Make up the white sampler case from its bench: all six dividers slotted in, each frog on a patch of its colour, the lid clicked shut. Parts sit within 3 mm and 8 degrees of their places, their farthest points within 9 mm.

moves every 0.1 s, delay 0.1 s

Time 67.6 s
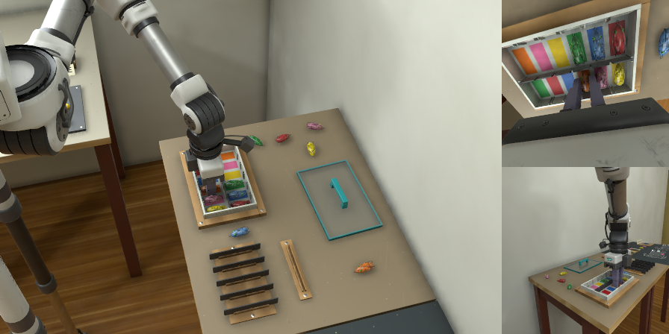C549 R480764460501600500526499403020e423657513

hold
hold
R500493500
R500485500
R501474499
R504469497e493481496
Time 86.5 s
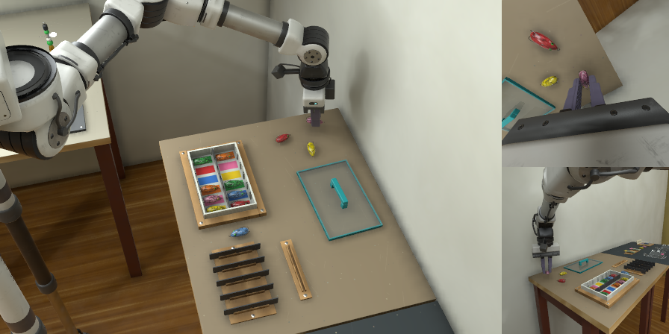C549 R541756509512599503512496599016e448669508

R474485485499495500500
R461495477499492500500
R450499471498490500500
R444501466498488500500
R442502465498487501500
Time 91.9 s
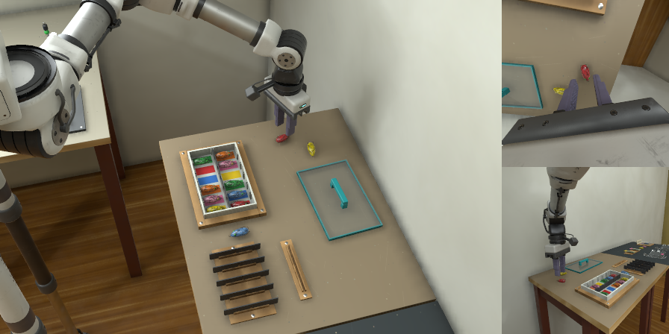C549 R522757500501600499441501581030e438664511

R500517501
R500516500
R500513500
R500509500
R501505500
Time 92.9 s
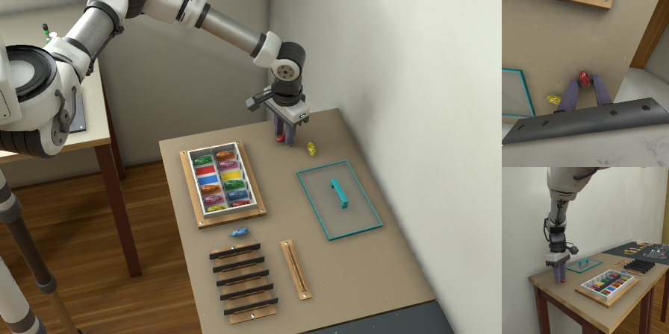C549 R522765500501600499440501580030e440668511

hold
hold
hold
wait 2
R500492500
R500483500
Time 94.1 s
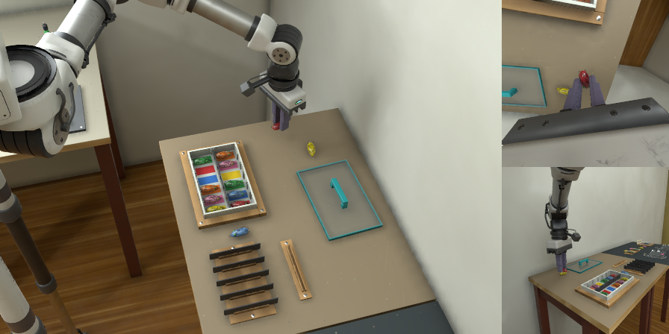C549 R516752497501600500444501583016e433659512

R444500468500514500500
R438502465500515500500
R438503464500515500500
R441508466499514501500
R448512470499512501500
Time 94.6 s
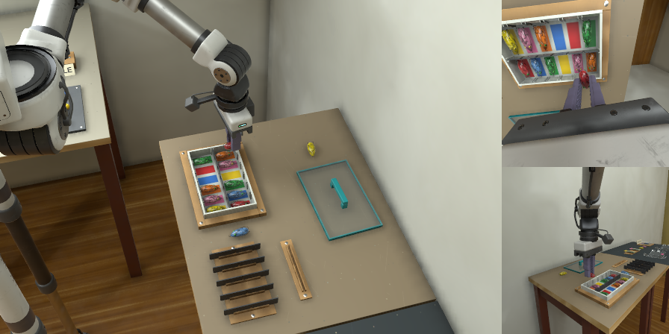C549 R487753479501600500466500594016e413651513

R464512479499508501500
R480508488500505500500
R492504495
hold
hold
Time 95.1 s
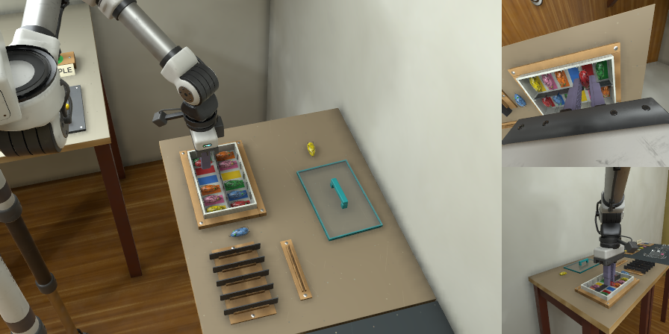C549 R476757473501600500474501597016e408651513

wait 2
R500507501
R500513501500500501500
R501516500
R501515500
R500511501
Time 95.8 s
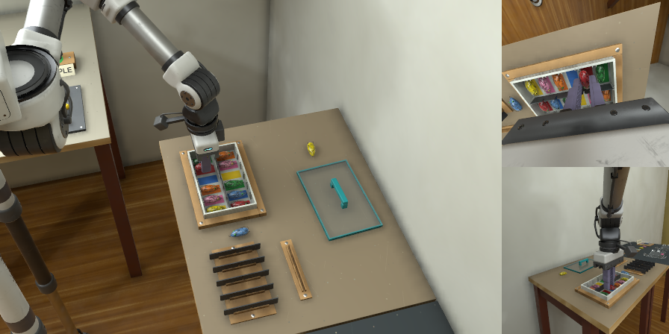C549 R477761473500600500474500597016e411655514

R499506503
R499502504
R499500505
R499500505
R499500504
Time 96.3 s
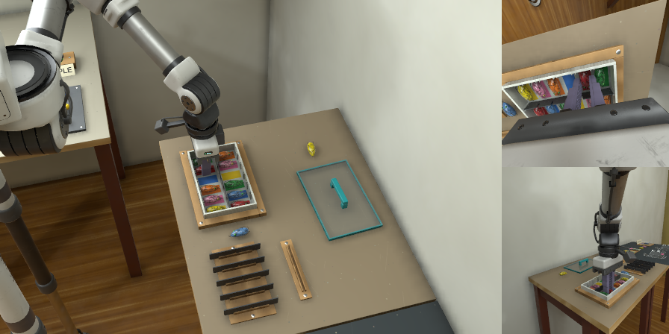C549 R476764475500600500474500597016e410656514

hold
hold
hold
R500500498
R501500497
R501500497
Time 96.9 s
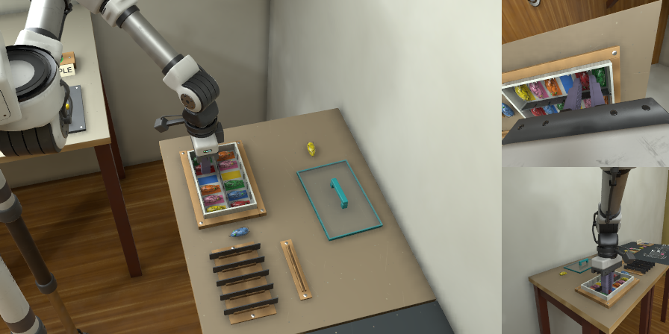C549 R476764475500600500474500597016e410656514

R501500498500500500504
hold
R500499500
R499493500
R500485500
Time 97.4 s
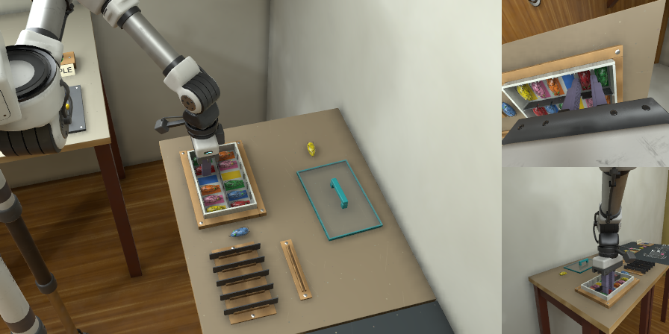C549 R476764475500600500474500597020e410655514

R501475500500501500500
R506470501500505500500
R518477505500515500500
R534489508499526500510
R550497512499538500500
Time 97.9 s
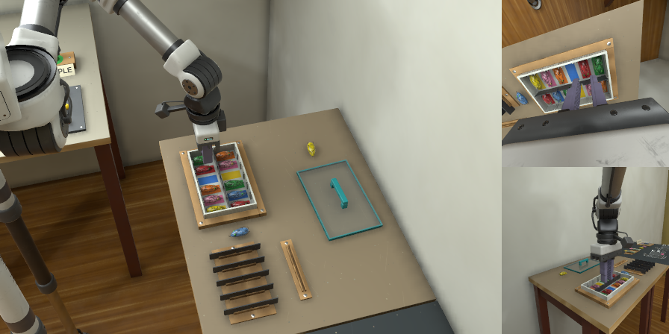C549 R481752476500600500487500599020e412649512

R561499514500547500500
R565500515501552500500
R566500515500553500500
R566501515500552500500
R566502515500552499500
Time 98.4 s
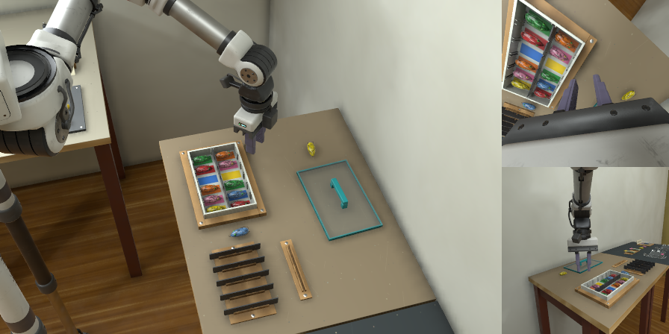C549 R511752484500600499565501576030e435658511

R562507514501549499500
R554512513501543499500
R537512509501530500500
R521509506500517500500
R508504503500508499500
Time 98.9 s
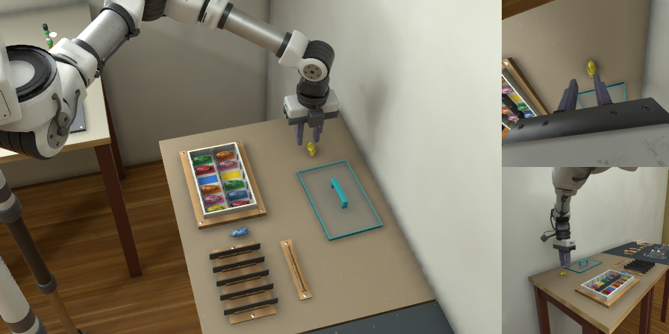C549 R537757489499600499599501517030e453668505

hold
hold
R500507501501499500500
R500513501501498500500
R500517501
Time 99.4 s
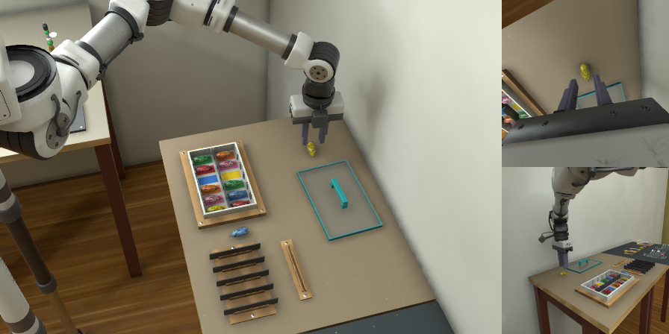C549 R538759490500600500599500513030e454670505

R499516501
R499513500
R500509500
R500505500
hold
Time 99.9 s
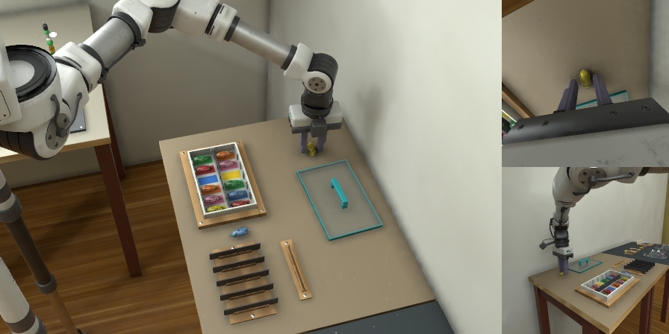C549 R538765490500600500599500514030e454673505

hold
R500500501500500500484
hold
R500500500
hold
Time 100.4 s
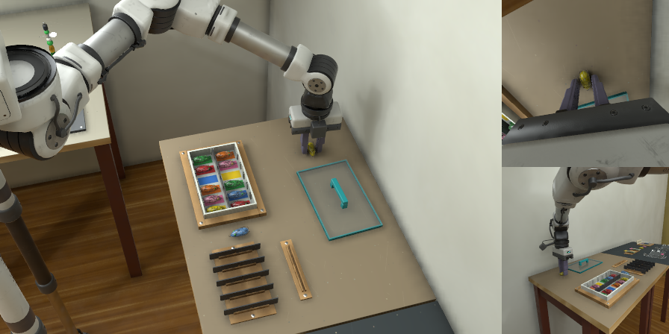C549 R538765490500600500599500514016e454673505

hold
hold
R500492500
R500484500
R499471500500499500500
R496466498500496500500
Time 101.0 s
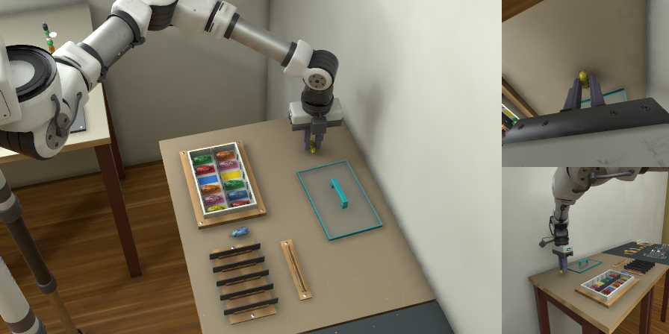C549 R538760490500600500599500515016e453670505

R487473494500486500500
R476487490499475500500
R463497485499462500500
R455500482500454500500
R450501480500449500500
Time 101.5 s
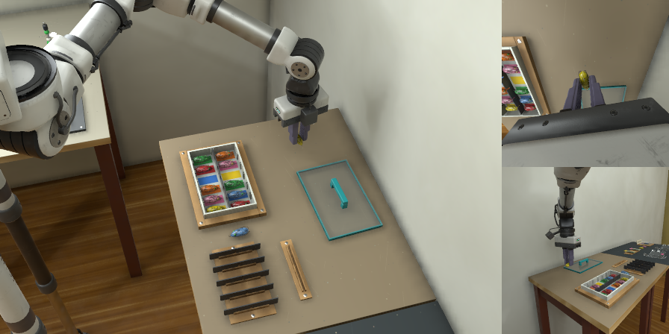C549 R524752485501600500581500559016e443660509

R450501480499447500500
R450501480499447501500e469486506
R451503480499448501500
R454508482500451501500
R459512484500457500500
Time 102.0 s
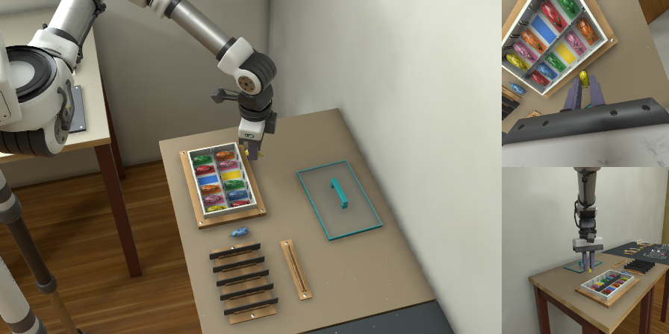C549 R500753475500600500504500600016e428653512

R471512489500470500500
R484508494500482500500
R494504497
hold
R500500500
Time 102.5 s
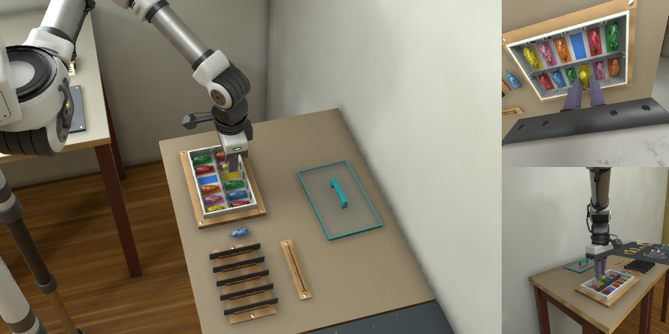C549 R491757471500600500475500597016e424653512

hold
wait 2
R500506500
R500512500
R500516500
R500515500
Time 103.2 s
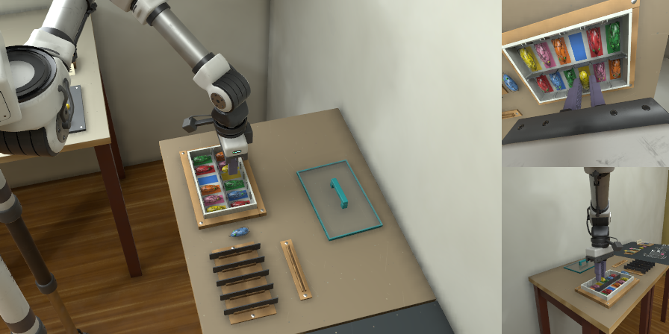C549 R491761471500600499475501597016e425655512

R500512500
R500507500500499500504
hold
hold
hold
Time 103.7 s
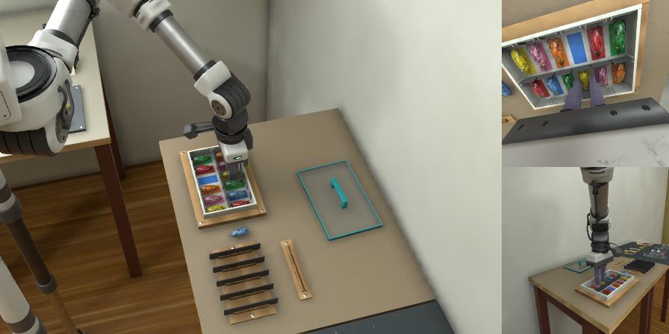C549 R491764471500600500474500597016e426657513

hold
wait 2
R500493500
R500484500
R500473498
R500469493
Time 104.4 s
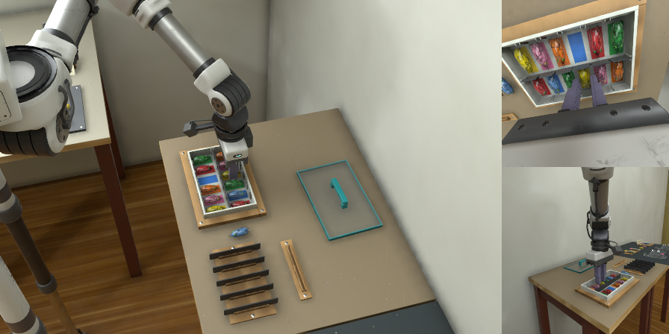C549 R491760471500600499474501597020e425653512

R502477478
R504489461500499501510
R506499444500498500500
R507502435500497500500
R506508433499497500500
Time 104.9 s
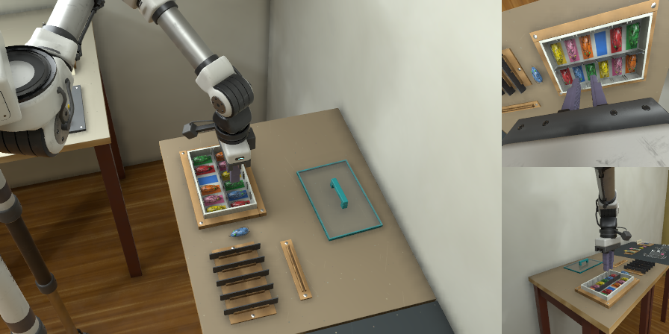C549 R493752454500600500472500596029e438651508

R505512440
R503512458500498500500
R502508476
R501503491
hold
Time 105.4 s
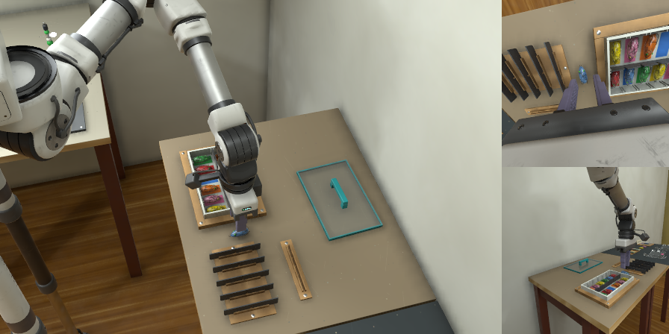C549 R495757431500600500469500595030e456657502

R500500500
hold
R500500500
R501504500500501500496
R501510500500503500500
R501515500500504500500
R501516501
